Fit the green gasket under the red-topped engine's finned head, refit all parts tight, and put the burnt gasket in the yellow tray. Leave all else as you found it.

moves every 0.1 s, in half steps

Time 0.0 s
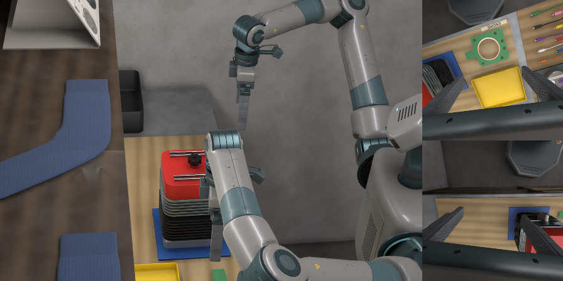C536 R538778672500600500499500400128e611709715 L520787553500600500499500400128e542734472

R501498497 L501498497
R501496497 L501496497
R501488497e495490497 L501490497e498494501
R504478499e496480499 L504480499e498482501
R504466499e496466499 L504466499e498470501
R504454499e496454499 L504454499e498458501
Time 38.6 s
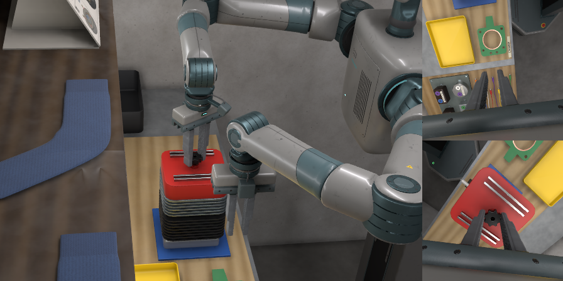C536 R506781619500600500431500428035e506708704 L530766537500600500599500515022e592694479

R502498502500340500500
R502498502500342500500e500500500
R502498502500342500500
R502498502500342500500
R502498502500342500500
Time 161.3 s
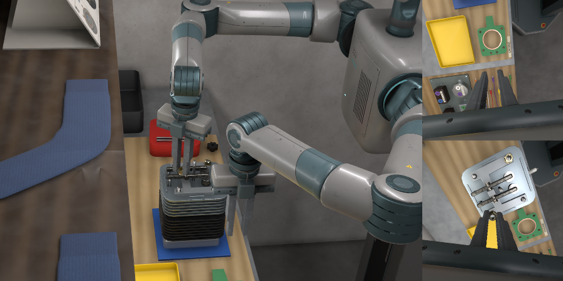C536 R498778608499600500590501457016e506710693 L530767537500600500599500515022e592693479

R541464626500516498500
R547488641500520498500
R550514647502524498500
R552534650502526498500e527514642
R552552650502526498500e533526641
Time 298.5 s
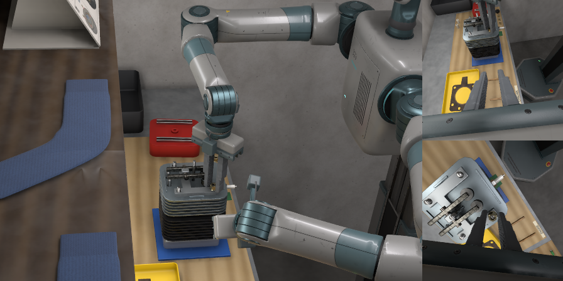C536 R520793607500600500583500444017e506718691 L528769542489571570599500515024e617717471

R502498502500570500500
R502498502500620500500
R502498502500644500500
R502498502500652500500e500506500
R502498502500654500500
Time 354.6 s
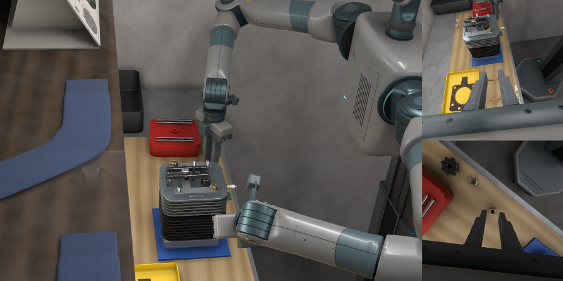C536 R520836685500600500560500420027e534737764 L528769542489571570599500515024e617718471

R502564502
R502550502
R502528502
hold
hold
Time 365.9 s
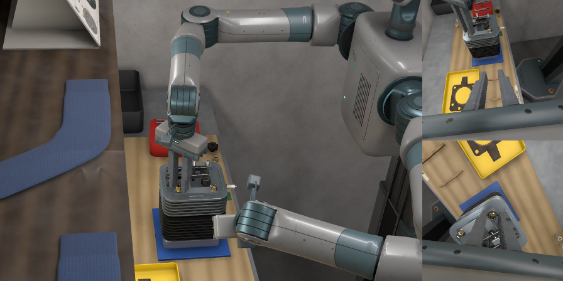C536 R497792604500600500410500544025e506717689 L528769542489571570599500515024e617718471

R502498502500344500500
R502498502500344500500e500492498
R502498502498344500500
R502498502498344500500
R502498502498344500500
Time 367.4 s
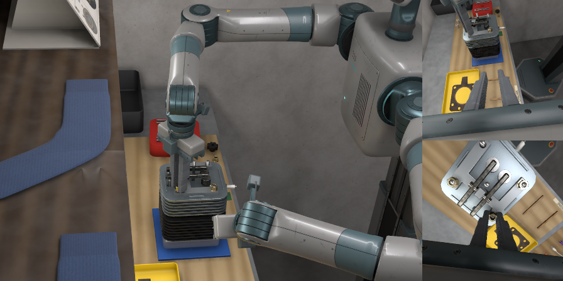C536 R497792604501600500567499426016e506716689 L528769542489571570599500515024e617718471

R502500502500620500500
R501500504500644500500
R501500504500652500500
R501500504500654500500
R501500504502656500500
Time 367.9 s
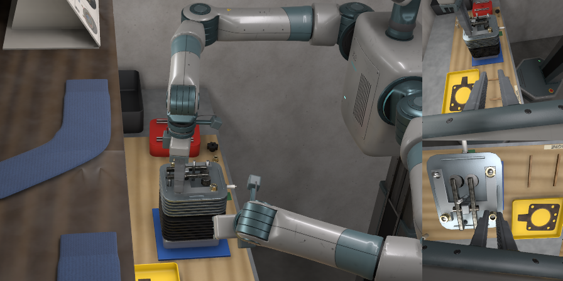C536 R497792604500600499486499401016e506716689 L528769542489571570599500515024e617718471

R501500504502656500500
R501500504502656500500
R501500504500656500500
R501500504500656500500
R501500506500656500500
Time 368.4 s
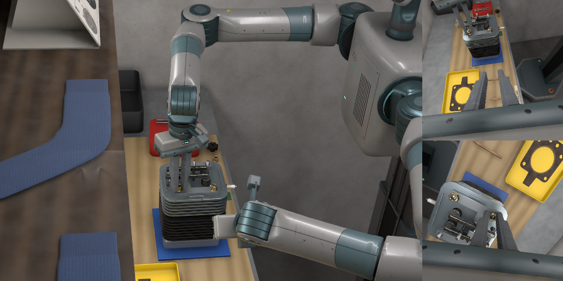C536 R497792604499600499407499462016e506716689 L528769542489571570599500515024e617718471

R501500506500656500500
R501500506500656500500
R501500506500656500500
R503500507500656498500e501504494
R503500507500656498500 Le494502501
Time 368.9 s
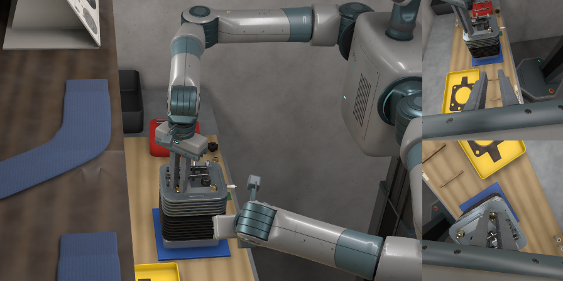C536 R497792604499600500421499561016e506717689 L528769542489571570599500515024e617718471

R503500505500656500500
R503500505502656500500
R503500505502656498500e501502494
R503500505500656498500
R503500505500656498500
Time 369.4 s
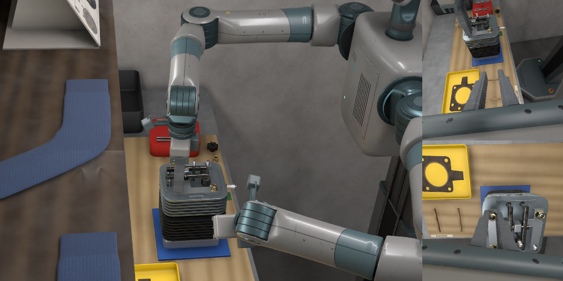C536 R497792604500600500512500599016e506718689 L528769542489571570599500515024e617718471

R503500505502656498500
R503500505502656498500
R503500505500656498500
R503498505500628500500
R503498505500584500500
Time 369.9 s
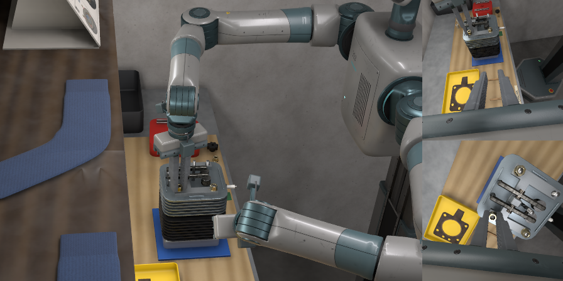C536 R497792604500600500591500542016e506719689 L528769542489571570599500515024e617718471

hold
hold
hold
hold
R504498503500492500510
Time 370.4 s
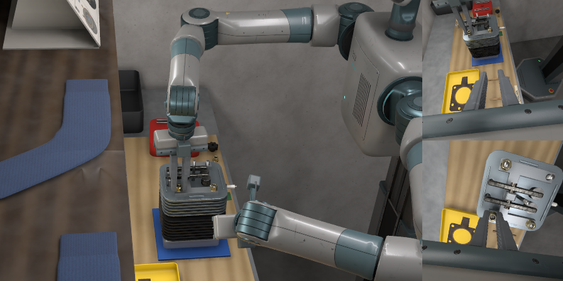C536 R497792604500600500597500524016e506719689 L528769542489571570599500515024e617718471

R504498503500452500509
R504498503500408500500
R502498502500370500500
R502498502500354500500
R502498502500348500500
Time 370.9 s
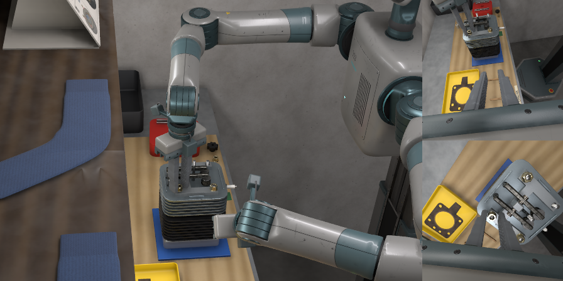C536 R497793604500600500569500572025e506719689 L528769542489571570599500515024e617718471

R502498502500346500500
R502498502500344500500
R502498502500344500500
R502498502498344500500
R502498502498344500500
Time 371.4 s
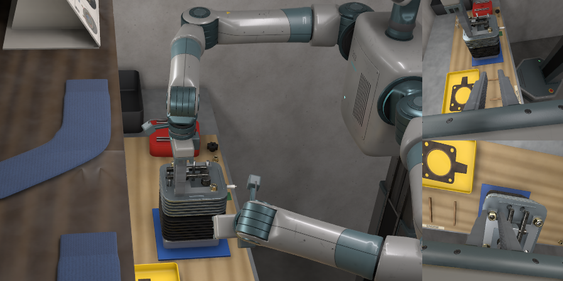C536 R497793604500600501483499599025e506718688 L528769542489571570599500515024e617718471

R502498502498344500500e500494500
R502498502498344500500
R502498502500344500500
R502498502500344500500
R502498502498344500500
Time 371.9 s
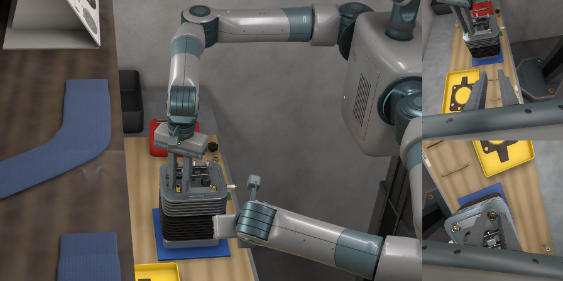C536 R497793604500600501403500525025e506717688 L528769542489571570599500515024e617718471

R502498502498344500500
R504498503498344500500
R504498503500344500500
R504498503500344500500
R502498502500344500500
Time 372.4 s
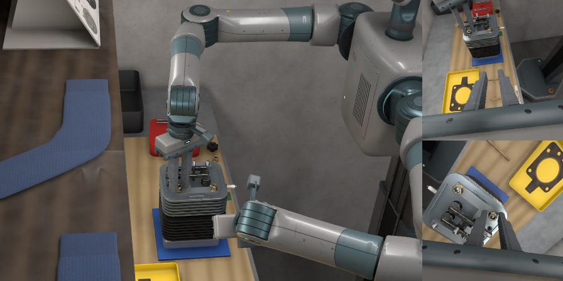C536 R497793604500600500429500429025e506717689 L528769542489571570599500515024e617718471

R502498502498344500500
R502498502498346500500
R501498504498346500500e500496498
R503498505500344500500
R501498504500346502500
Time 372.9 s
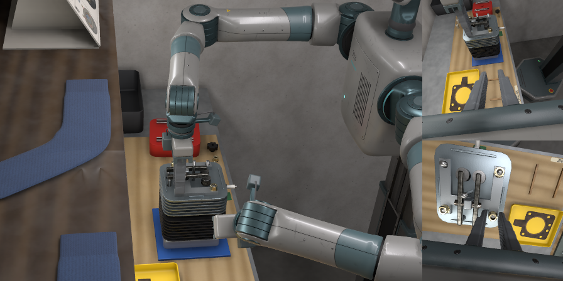C536 R497792604501600499524499403025e506716689 L528769542489571570599500515024e617717471

R504498503500382502500
R502498502500430500475
R502498502500504500500
R502498502500570500500
R502498502500620500500
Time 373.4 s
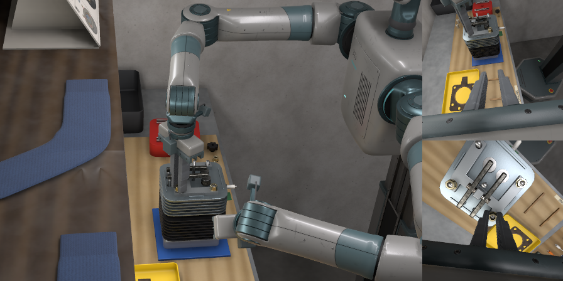C536 R497793604501600500559500419016e506716689 L528769542489571570599500515024e617717471

R502498502500644500500
R501498504500652500500
R501498504500654500500
R501498504500654500500e500502498
R501498504500656500500
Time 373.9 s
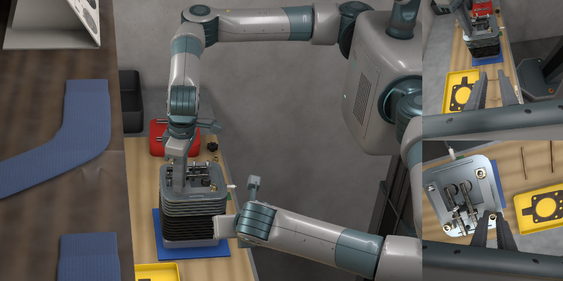C536 R497793604500600499465499406016e506717689 L528769542489571570599500515024e617717471

R501498504500656500500
R501498504500656500500
R501498504502656500500
R501498506502656500500e501502494
R501498506500656500500
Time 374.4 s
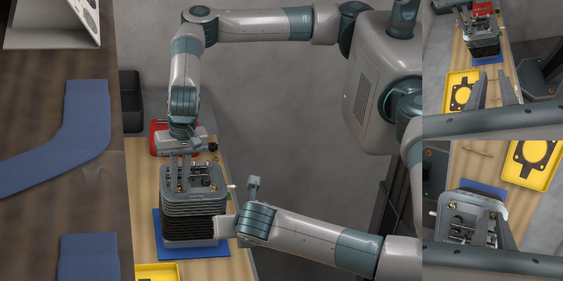C536 R497793604499600500402499483016e506717689 L528769542489571570599500515024e617717471

R501498506500656500500
R501498506500656500500
R503498507500656500500e500500490
R503498507500654500500
R503498507502654498500
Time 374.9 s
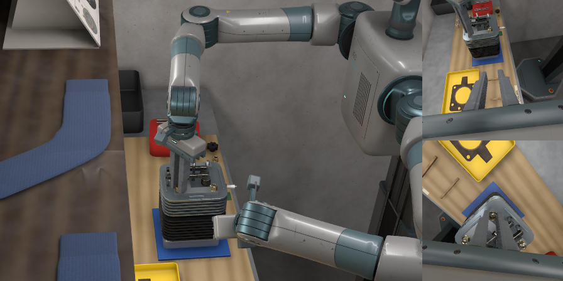C536 R497793604499600500435500576016e506717689 L528769542489571570599500515024e617718471

R503498505500654498500
R503498505500656498500
R503498505500656500500
R503498505502656500500
R503498505502656500500
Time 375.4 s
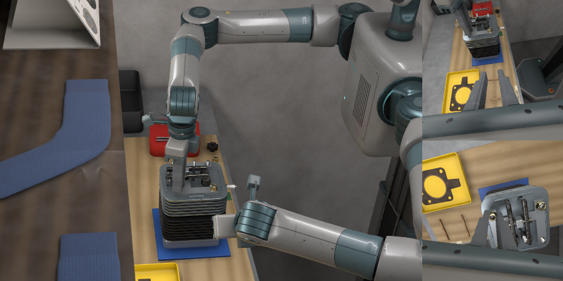C536 R497793604500600500532500595016e506718689 L528769542489571570599500515024e617718471

R503498505502656498500
R503498505500656498500
R503498505500626498500
R503498505500582500500
hold
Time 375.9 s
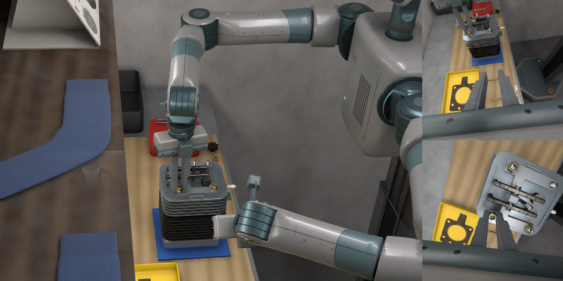C536 R497793604500600500595500532016e506719689 L528769542489571570599500515024e617718471

hold
hold
hold
R504498503500492500510
R504498503500454500509
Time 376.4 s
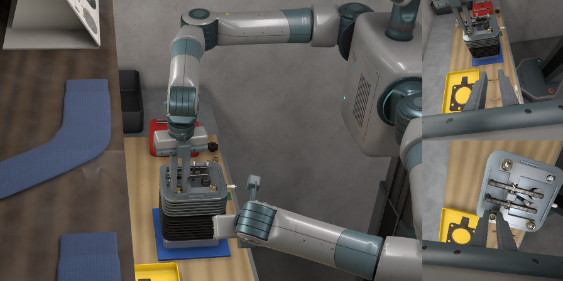C536 R497793604500600500596500526018e506719689 L528769542489571570599500515024e617718471

R504498503500408500500
R502498502500372500500
R502498502500354500500
R502498502500348500500
R502498502500346500500
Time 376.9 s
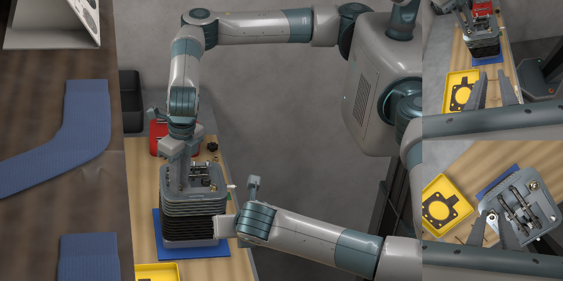C536 R497793604500600501552499585025e506719689 L528769542489571570599500515024e617718471

R502498502500344500500e501492496
R502498502500344500500
R502498502498344500500
R502498502498344500500
R502498502498344500500
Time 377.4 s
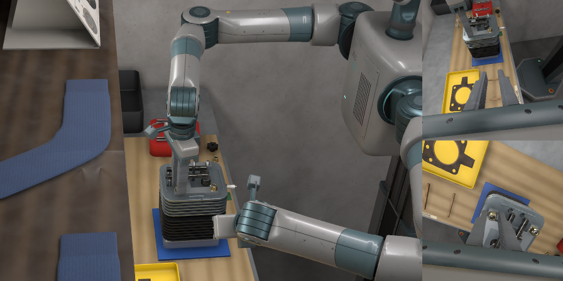C536 R497793604500600501453499588025e506717688 L528769542489571570599500515024e617718471

R502498502498344500500
R502498502500344500500
R502498502500344500500
R502498502500344500500
R502498502498344500500
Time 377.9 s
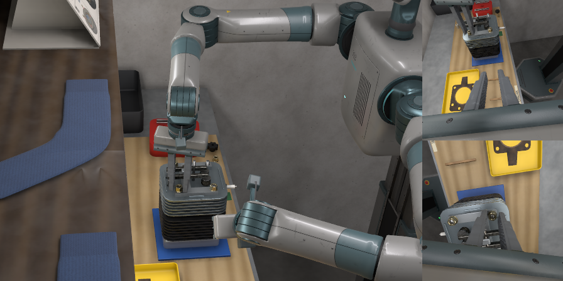C536 R497793604500600500401500514025e506717688 L528769542489571570599500515024e617718471

R504498503498344500500
R504498503498344500500
R504498503500344500500
R502498502500344500500
R502498502500344500500
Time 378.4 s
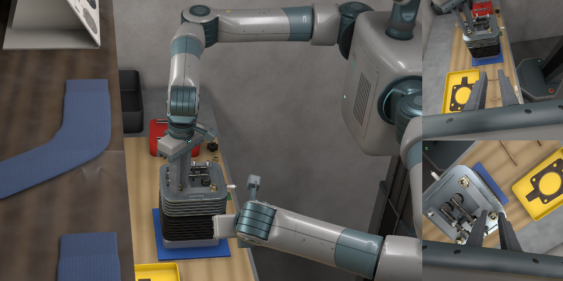C536 R497793604500600500446500416025e506717689 L528769542489571570599500515024e617718471

R502498502500346500500
R504498503498346500500
R503498505498344500500
R503498505498348500500e500496498
R501498504500382500500
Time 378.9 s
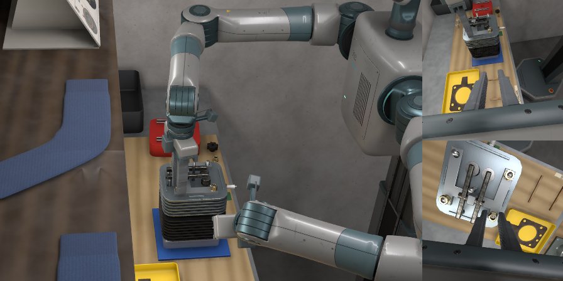C536 R497793604501600499545499411025e506717689 L528769542489571570599500515024e617717471

R502498502500430502475
R502498502500504502500
R502498502500570500500
R502498502500620500500
R502498502500644500500
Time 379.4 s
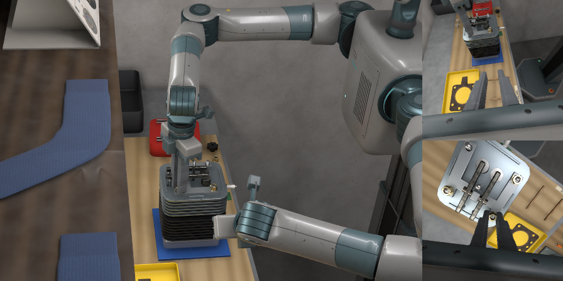C536 R497793604500600500545499411016e506716689 L528769542489571570599500515024e617717471

R501498504500652500500
R501498504500654500500e499500496
R501498504500656500500 Le494510501
R501498504500656500500
R501498504500656500500
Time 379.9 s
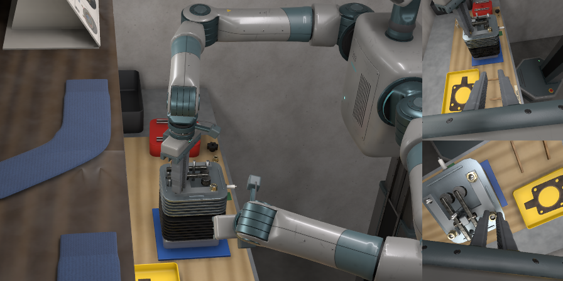C536 R497793604500600499447499415016e506716689 L528769542489571570599500515024e617718471

R501498504500656500500
R501498504500656500500
R501498506500656500500
R501498506500656500500
R501498506500656498500
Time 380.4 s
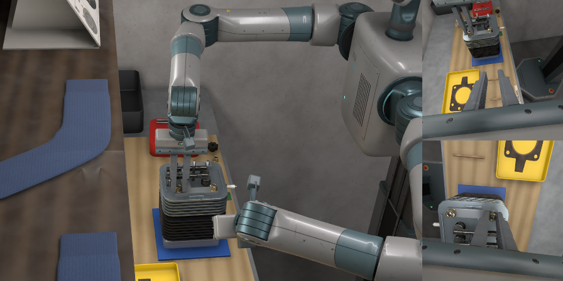C536 R497793603499600500400499503016e506716689 L528769542489571570599500515024e617718471

R501498506500656498500
R503500507500656498500
R503500507502656500500
R503500507502656500500
R503500507502656498500
